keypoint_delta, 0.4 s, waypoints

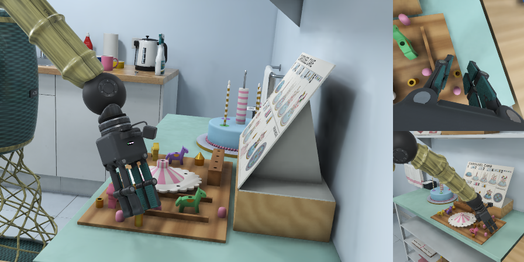R -85 347 734, 39 87 -31, -62 0 -78, 34. Base. Camera 1244, 2 25 97, 100 -8 0

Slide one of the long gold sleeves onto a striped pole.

R500505500 B500500500
